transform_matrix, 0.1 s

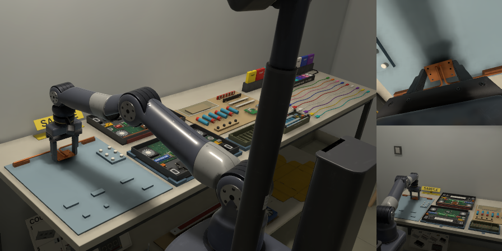R 740 87 24, 1 0 -100, 0 100 0, 67. Base. Camera -409 768 809, 59 -67 -44, -71 -70 10
matrix: -1.000 -0.004 0.007 0.740 -0.004 1.000 0.000 0.087 -0.007 0.000 -1.000 0.024; gripper: 0.067
base: 0.000 0.000 0.000

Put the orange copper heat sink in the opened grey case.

matrix: -1.000 -0.003 0.006 0.740 -0.003 1.000 -0.003 0.088 -0.006 -0.003 -1.000 0.024; gripper: 0.059
